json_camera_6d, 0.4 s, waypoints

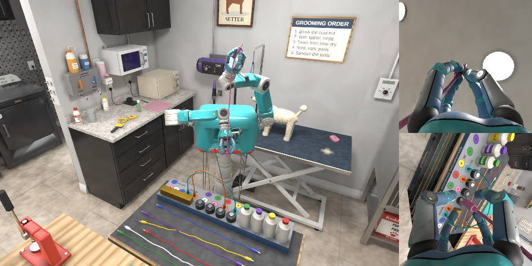R 151 106 1299, 8 99 -13, -64 -5 -77, 44, tips 0 -29 123, 29 0 123, 0 29 123, -29 0 123. L 176 -359 1024, 17 -46 -87, 98 3 17, 2, tips 0 1 122, 14 0 122, 0 -15 122, -7 0 123. Base. Camera 1923, -1 -88 -48
{"right": {"position": [0.151, 0.106, 1.299], "rotation": [0.768, -0.146, -0.624, -0.636, -0.050, -0.770], "gripper": 0.044, "thumb": [0.000, -0.029, 0.123], "index": [0.029, 0.000, 0.123], "middle": [0.000, 0.029, 0.123], "ring": [-0.029, 0.000, 0.123]}, "left": {"position": [0.176, -0.359, 1.024], "rotation": [0.051, 0.890, -0.454, 0.985, 0.032, 0.172], "gripper": 0.002, "thumb": [0.000, 0.001, 0.122], "index": [0.014, 0.000, 0.122], "middle": [0.000, -0.015, 0.122], "ring": [-0.007, 0.000, 0.123]}, "base": [0.000, 0.000, 0.000]}

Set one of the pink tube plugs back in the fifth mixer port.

{"right": {"position": [0.150, 0.105, 1.298], "rotation": [0.768, -0.146, -0.624, -0.636, -0.050, -0.770], "gripper": 0.031, "thumb": [0.000, -0.022, 0.123], "index": [0.021, 0.000, 0.123], "middle": [0.000, 0.022, 0.123], "ring": [-0.021, 0.000, 0.123]}, "left": {"position": [0.176, -0.359, 1.023], "rotation": [0.051, 0.890, -0.454, 0.984, 0.032, 0.173], "gripper": 0.000, "thumb": [0.000, -0.022, 0.102], "index": [-0.017, 0.000, 0.097], "middle": [0.000, 0.018, 0.097], "ring": [0.026, 0.000, 0.093]}, "base": [0.000, 0.000, 0.000]}
